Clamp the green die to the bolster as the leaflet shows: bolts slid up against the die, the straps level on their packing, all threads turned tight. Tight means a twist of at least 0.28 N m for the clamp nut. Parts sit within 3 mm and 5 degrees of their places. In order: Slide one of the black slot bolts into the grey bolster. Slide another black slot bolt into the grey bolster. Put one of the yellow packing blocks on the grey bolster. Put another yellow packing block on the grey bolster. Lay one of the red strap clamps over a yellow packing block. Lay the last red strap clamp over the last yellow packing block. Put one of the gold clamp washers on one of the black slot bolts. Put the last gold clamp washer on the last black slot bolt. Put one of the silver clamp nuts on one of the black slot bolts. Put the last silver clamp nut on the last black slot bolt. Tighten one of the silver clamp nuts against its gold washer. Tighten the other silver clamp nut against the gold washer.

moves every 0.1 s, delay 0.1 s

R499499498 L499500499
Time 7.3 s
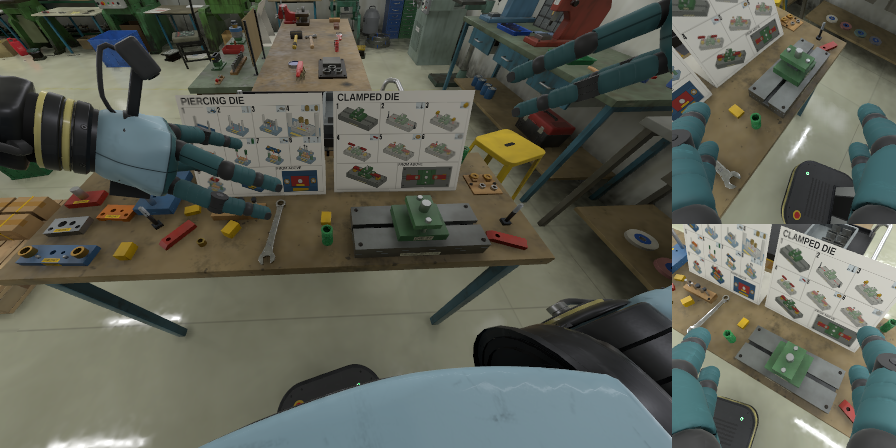C552 R567525324460565565585500553112t519434631i519566631m481566631r481434631e621556271 L471547308569560540558488419112t519566631i519434631m481434631r481566631e385564254

B500497498
B500488493
R501500499 L501499499 B500476485
B500463478
B500453472
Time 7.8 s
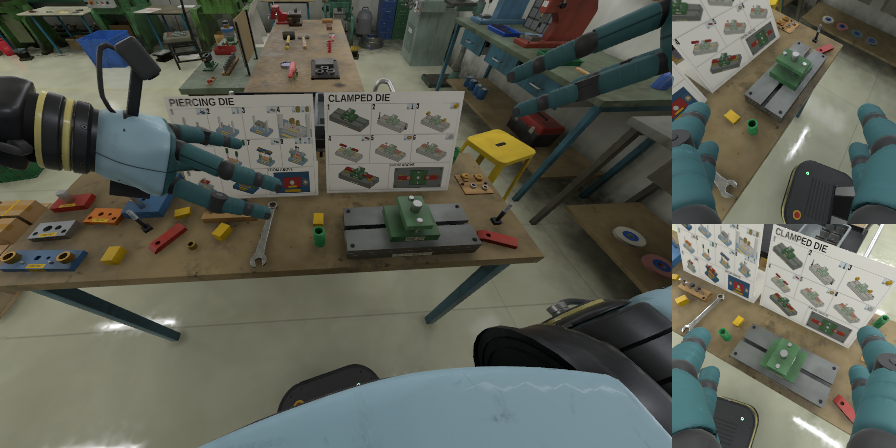C552 R567525324461565565585499553112t519434631i519566631m481566631r481434631e621556272 L472547308569560540557488419112t519566631i519434631m481434631r481566631e385564253

B500446467
B499441464
B499439462
B499439463
B500443465
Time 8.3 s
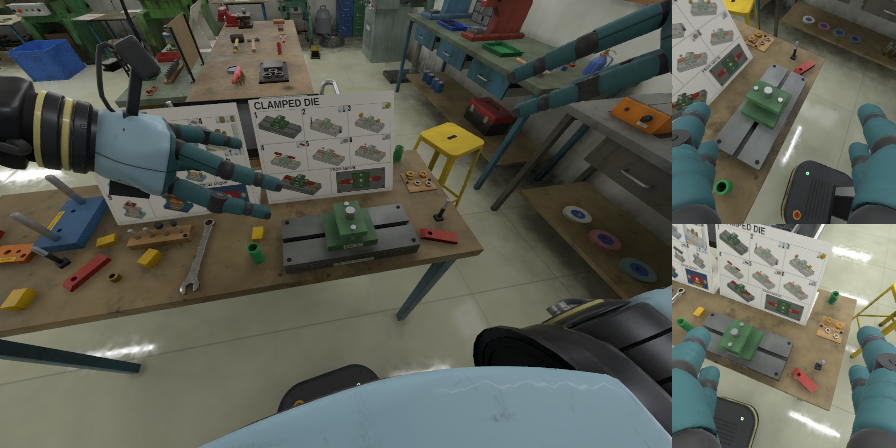C552 R567525324460565564585500553112t519434631i519566631m481566631r481434631e617556272 L471547308569560540558488419112t519566631i519434631m481434631r481566631e382564252

B500448469
L498500498 B500457474
B500467480
B500480487
hold
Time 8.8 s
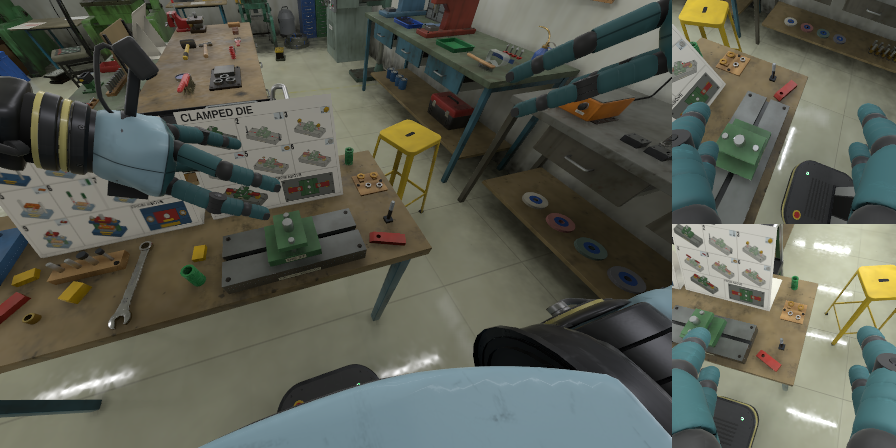C552 R566526324460565564585500553112t519434631i519566631m481566631r481434631e618556271 L471547308569561540558488419112t519566631i519434631m481434631r481566631e382564252

hold
hold
hold
hold
hold
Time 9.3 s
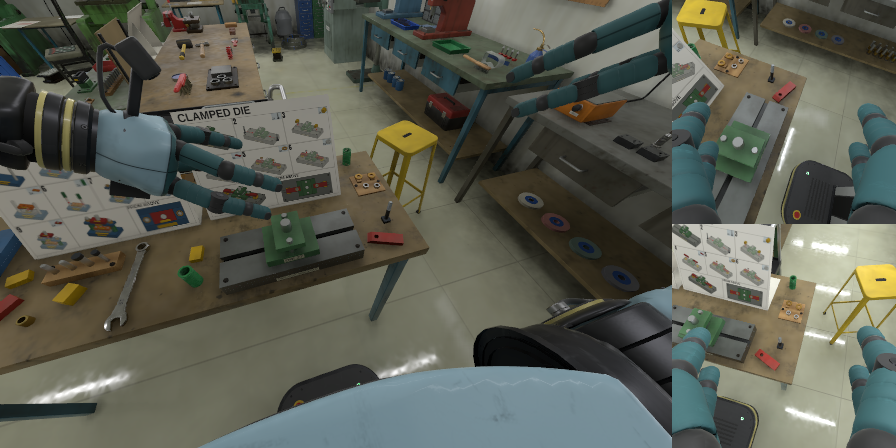C552 R567525324460565564585500553112t519434631i519566631m481566631r481434631e622556272 L471547308569560540557488419112t519566631i519434631m481434631r481566631e386564254

hold
hold
hold
R499502499 L499503499
R500510499e500510500 L500510499e500510500
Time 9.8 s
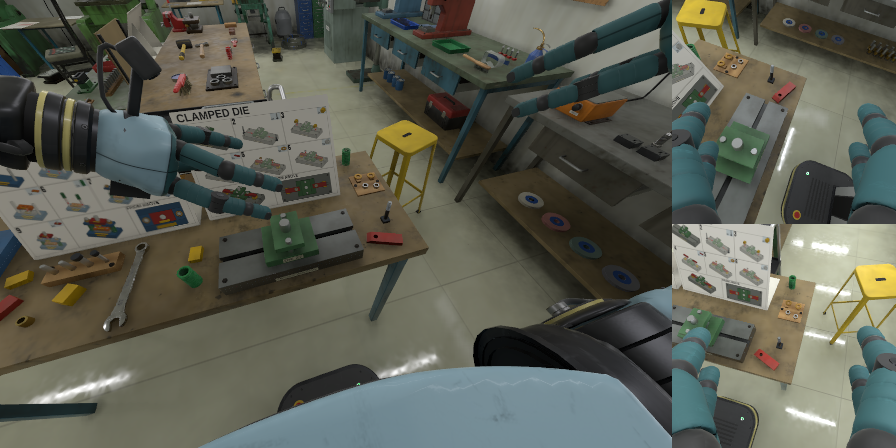C552 R567525324460565564585500553112t519434631i519566631m481566631r481434631e621556271 L471547308569560540558488419112t519566631i519434631m481434631r481566631e385564254

R500518499e500519500 L500518499e500519500
R500524498e500525500 L500524498e500525500
R499524498e500524500 L500524499e500525501
R499519498e500519500 L500519498e500520501
hold
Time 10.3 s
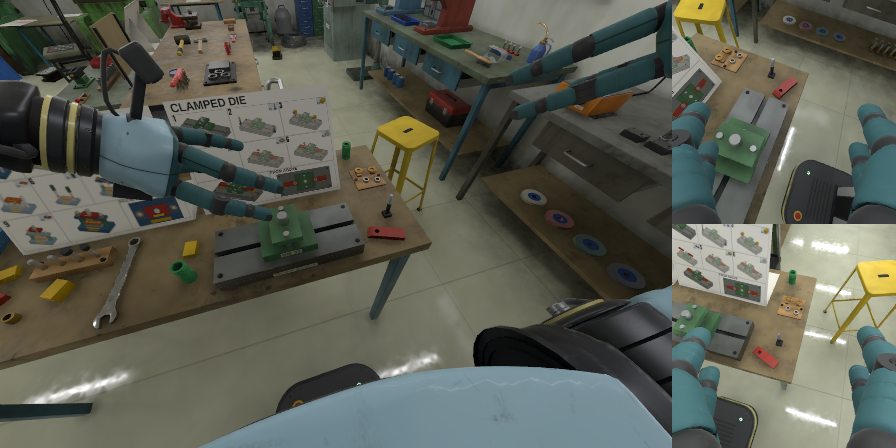C552 R567526324460565564585500553112t519434631i519566631m481566631r481434631e621556271 L471548308569560540558488419112t519566631i519434631m481434631r481566631e385564254

hold
L499500499
hold
L499500499
hold
R500500499t500503500i500497500m500497500r500503500
R499506501501498501500t500512500i500488500m500488500r500512500
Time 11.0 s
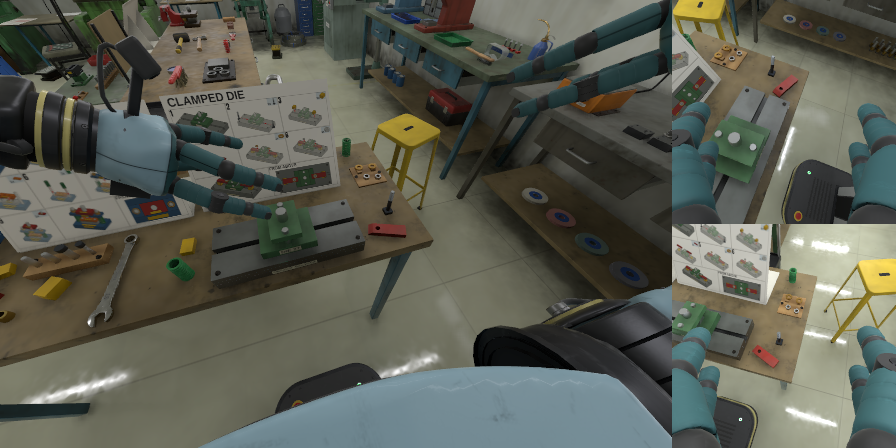C552 R567525324460565564585500553112t519434631i519566631m481566631r481434631e621556271 L471547308569560540558488419112t519566631i519434631m481434631r481566631e385564254

R498515505502496501500
R495532512503491502500t500511500i500489500m500489500r500511500
R493547518504487503500t500511499i500490499m500490499r500510499
R492560523505483505500t500511500i500489500m500489500r500511500
R491566525506481506500t500511500i500489500m500489500r500511500
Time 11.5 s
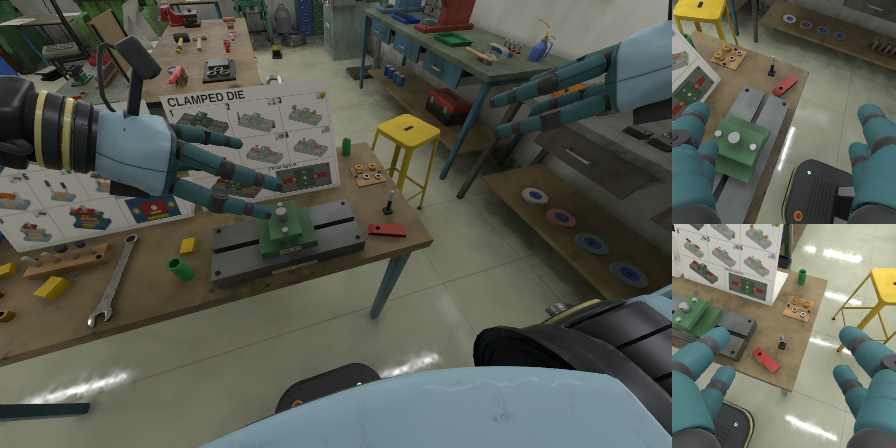C552 R565537329452562562579500562082t519452631i519550631m481550631r481450631e620566270 L471547308569560540558488419112t519566631i519434631m481434631r481566631e385564254

R491569526506481506500t500512500i500488500m500488500r500512500
R490569526506481506500t500512500i500489500m500489500r500511500e478549475
R490570526506481507500t500512500i500489500m500489500r500511500
R491570527505481507500t500512500i500488500m500488500r500512500
R491571527505481507500t500507500i500488500m500488500r500512500
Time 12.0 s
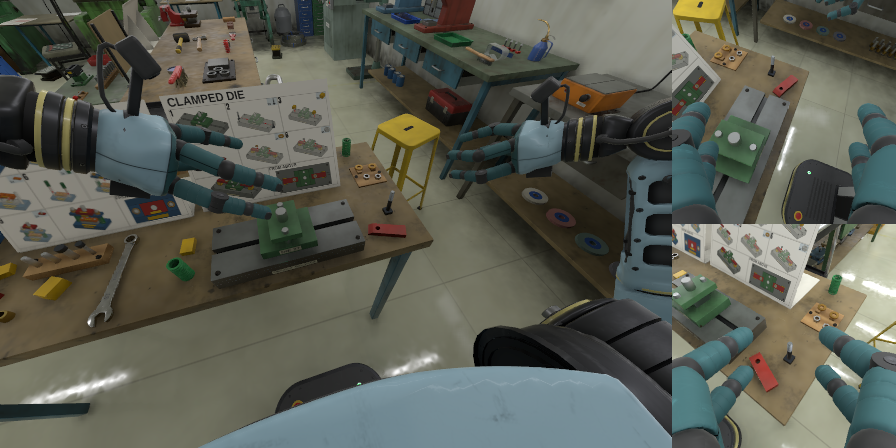C552 R560566340430551549558500582048t519470631i519534631m481534631r481466631e611590261 L471547308569560540558488419112t519566631i519434631m481434631r481566631e385564254

R491571528504481507500t500505500i500494500m500493500r500506500
R490569527504481507500t500503500i500494500m500494500r500506500
R491566526503482507500t500505499i500493498m500493498r500507498
R492555521502485505500t500502500i500497500m500497500r500503500
R494541515502489504500m500499500
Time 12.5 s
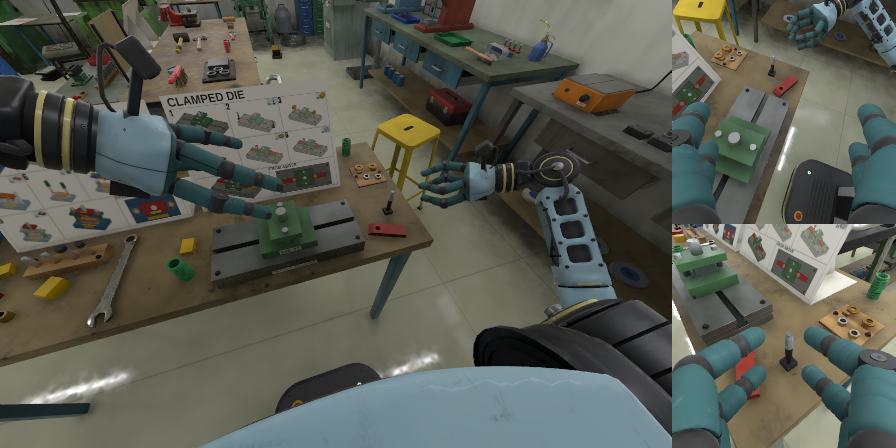C552 R556595351413540529532501595027t519478631i519522631m481522631r481478631e604598262 L471547308569560540558488419112t519566631i519434631m481434631r481566631e385564254

R497524509
hold
R500503500
hold
hold
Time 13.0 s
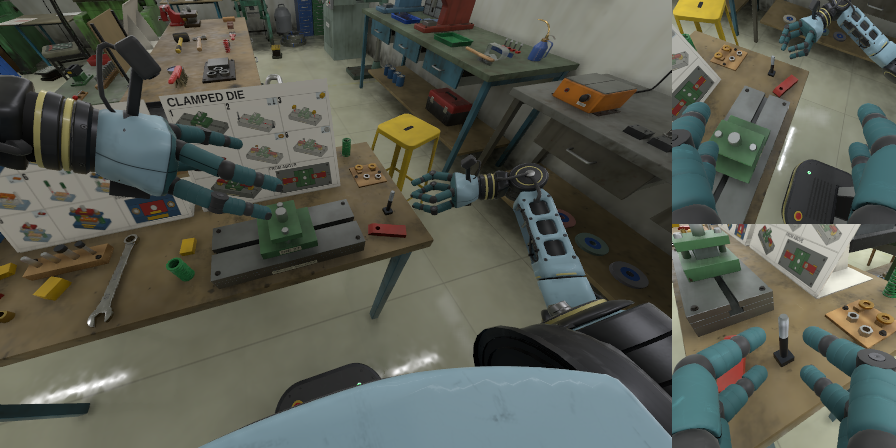C552 R555603355410537523525500597028t519478631i519523631m481522631r481477631e601600267 L471547308569560540558488419112t519566631i519434631m481434631r481566631e385564254

hold
hold
hold
R500498498
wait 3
R494503500
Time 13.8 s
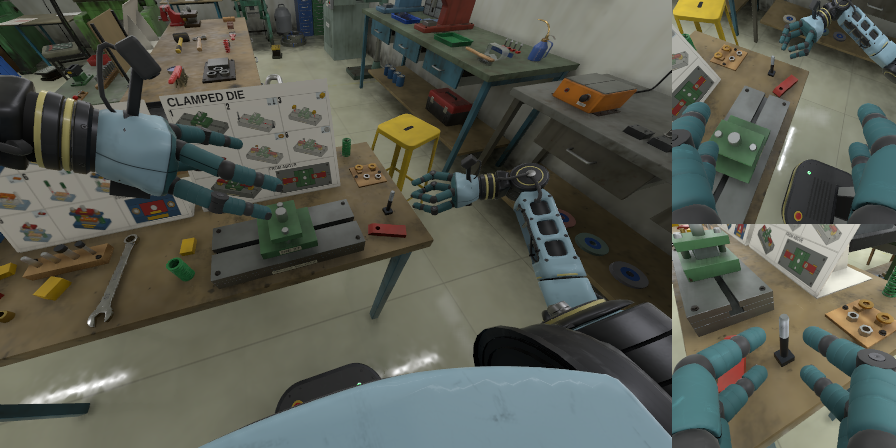C552 R555603354410537523525500597028t519478631i519523631m481522631r481477631e601600267 L471547308569560540558488419112t519566631i519434631m481434631r481566631e385564254

R487506501500501500500
R481510503
R478512504500502500500
R479512504
R480511503
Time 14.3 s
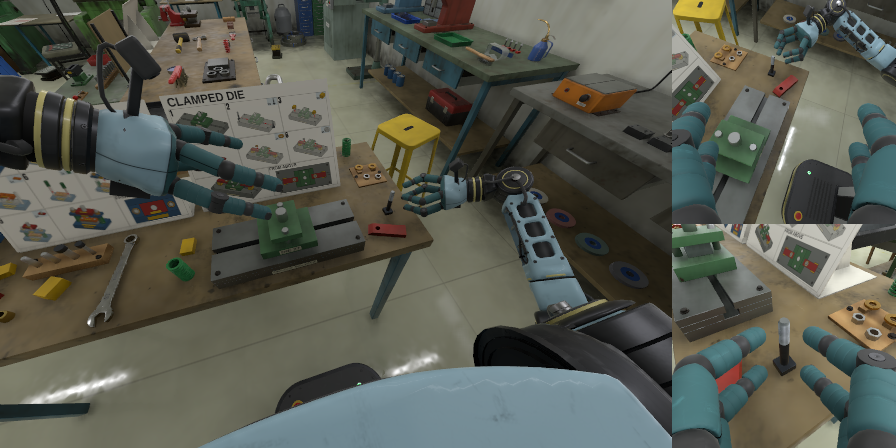C552 R549607356411537524527500596028t519478631i519523631m481522631r481477631e600601267 L471547308569560540558488419112t519566631i519434631m481434631r481566631e385564254

R483510503
R485508502
R490505502
hold
hold
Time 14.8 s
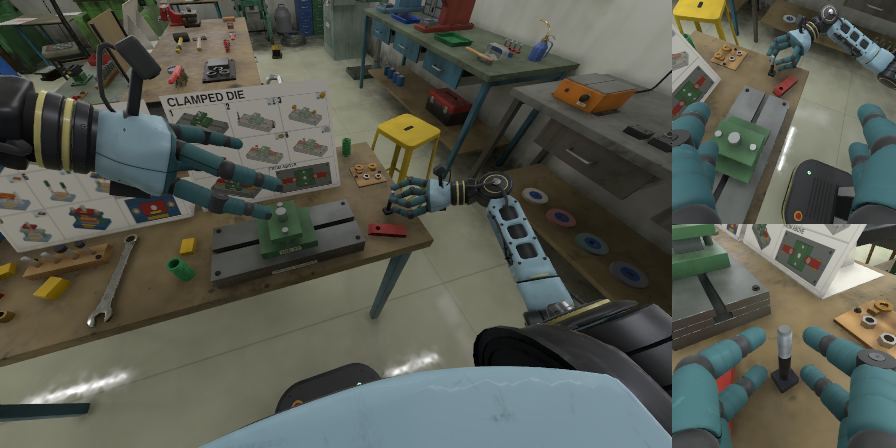C552 R543611357411537525527500596028t519478631i519523631m481522631r481477631e597603268 L471547308569560540558488419112t519566631i519434631m481434631r481566631e385564254

Rt500505500i500494500m500495500r500506500
hold
Rt500505500i500494500m500495500r500506500
Rt500505500i500494500m500495500r500506500
Rt500505500i500494500m500495500r500506500
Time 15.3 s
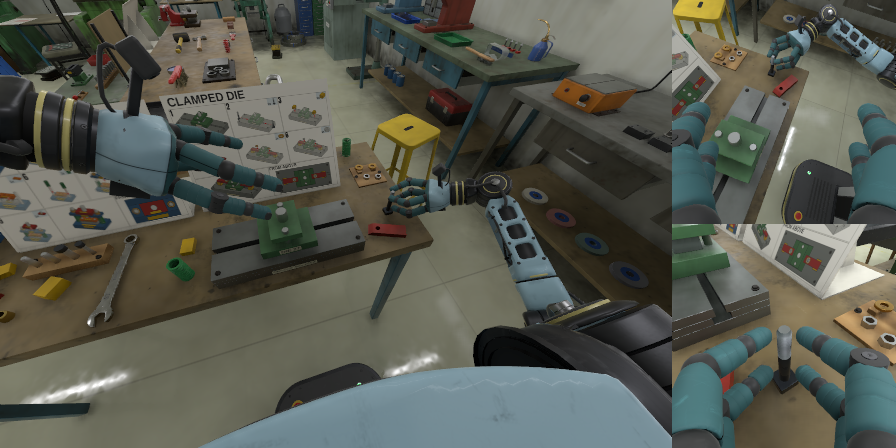C552 R543611358411537525527500596017t519484631i519517631m481517631r481483631e597603268 L471547308569560540558488419112t519566631i519434631m481434631r481566631e385564254

Rt500505500i500494500m500495500r500506500
Rt500505500i500494500m500495500r500506500
Rt500501500i500499500m500495500r500506500
Ri500499499m500495500r500506500
Rm500495500r500505500
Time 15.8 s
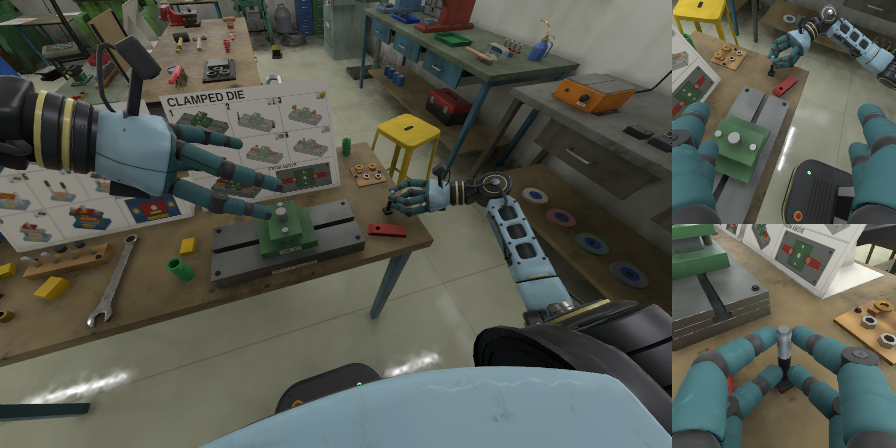C552 R543611358411537525527500596009t519488632i519513632m481510631r481492632e597603268 L471547308569560540558488419112t519566631i519434631m481434631r481566631e385564254

Rm500495500
Rt500505498i500492497m500495498r500506497
Rt500509496i500486494m500490494r500512493
Rt500512494i500481491m500485491r500517490
Rt500512495i500482492r500515491
Rt500511496
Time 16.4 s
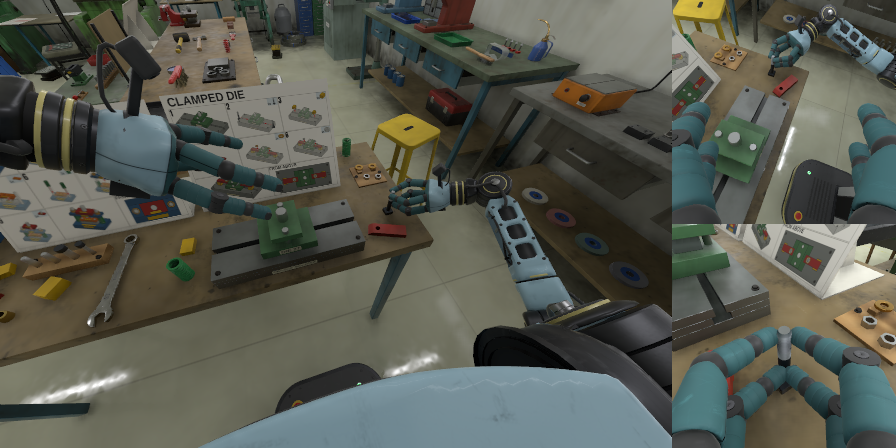C552 R543611357411537525527500596006t519489631i519512631m481507630r481496631e597603268 L471547308569560540558488419112t519566631i519434631m481434631r481566631e385564254

Rt500510496m500486493
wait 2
R500490498
R498482497
R485478489
R471482479500501500500
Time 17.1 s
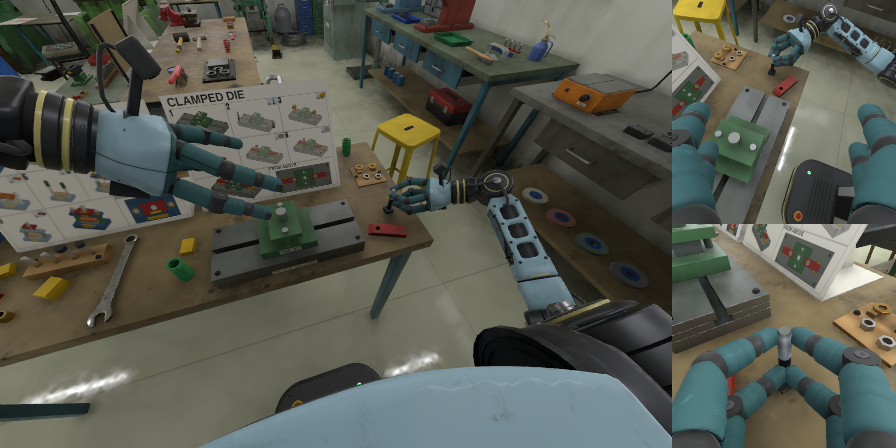C552 R542608357411537525527500596006t519490631i519512631m481507630r481496630e597603268 L471547308569560540558488419112t519566631i519434631m481434631r481566631e385564254

R457489470e494509482
R452496466e492512479
R458500470
R468501477
R482500486500500501500
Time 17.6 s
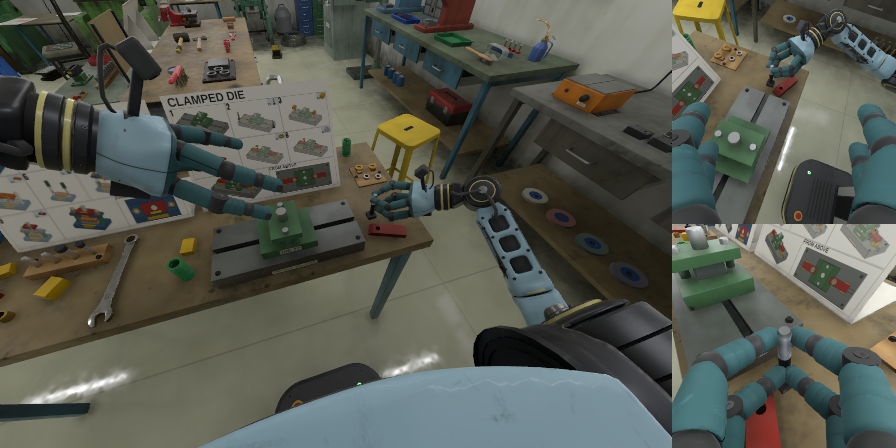C552 R527604347411538526528500596006t519490631i519512631m481507630r481496630e596605262 L471547308569560540558488419112t519566631i519434631m481434631r481566631e385564254

hold
hold
hold
hold
R498500499499501503500
R497502499498502506500
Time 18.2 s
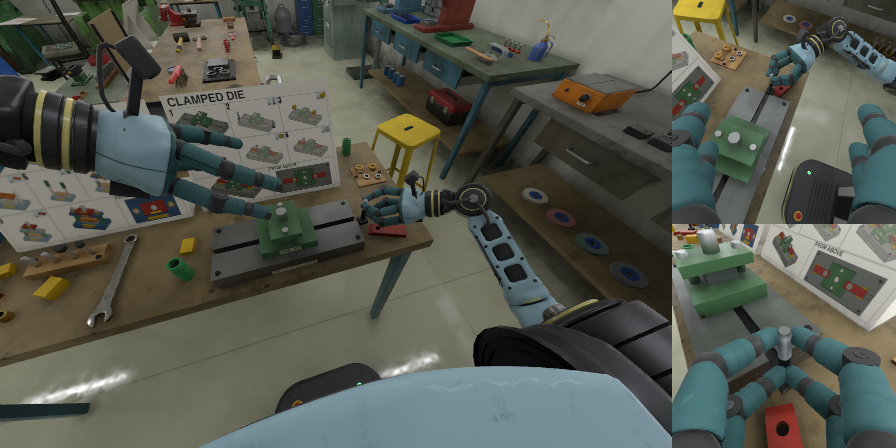C552 R522605344411537526529500596006t519490631i519512631m481507630r481496630e595606260 L471547308569560540558488419112t519566631i519434631m481434631r481566631e385564254

R496502498
R496502498
R496501498
R497502498
R497502498
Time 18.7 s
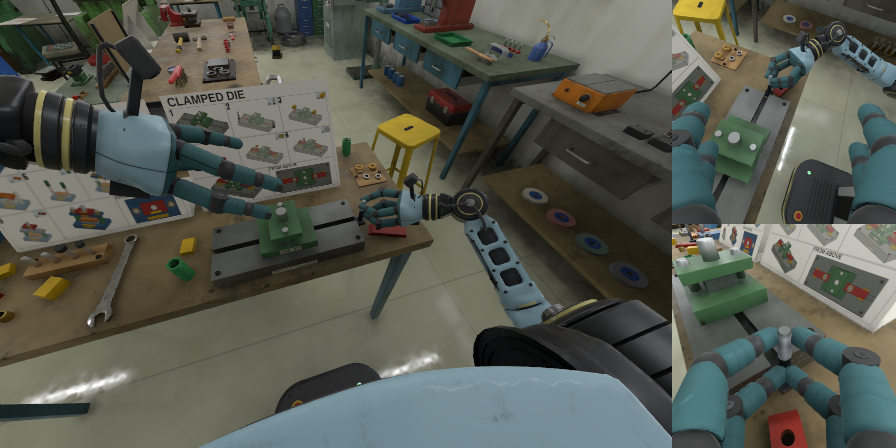C552 R521605344410533527530504595006t519490631i519512631m481507630r481496630e593608259 L471547308569560540558488419112t519566631i519434631m481434631r481566631e385564254

R497502498
R496500498502500500500
R496499498504500499500
R495499498
R495499498
